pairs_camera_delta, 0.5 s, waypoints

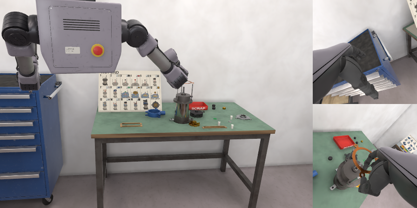R 158 -142 1679, -6 95 32, 84 -13 52, 11, tips 16 27 109, 22 61 110, 5 45 62, -12 43 56, -28 40 51. L -760 -241 1454, -4 95 30, 32 30 -90, 96, tips 15 12 123, 26 -105 124, 5 -106 125, -16 -106 122, -40 -102 103. Base. Camera 653, 4 -95 -30

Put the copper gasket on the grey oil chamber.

R: position x=-2 y=+34 z=+11 rotation rx=+0.5 ry=-0.2 rz=+0.0 grip=-11 thumb thumb_x=+3 thumb_y=+13 thumb_z=-6 index index_x=-1 index_y=-12 index_z=-7 middle middle_x=+0 middle_y=+0 middle_z=+0 ring ring_x=+0 ring_y=+0 ring_z=+0 little little_x=+0 little_y=-1 little_z=+0 | L: position x=+0 y=+0 z=+0 thumb thumb_x=+0 thumb_y=+0 thumb_z=+0 index index_x=+0 index_y=+0 index_z=+0 middle middle_x=+0 middle_y=+0 middle_z=+0 | base forward=+0 left=+0 turn_left=+0.0
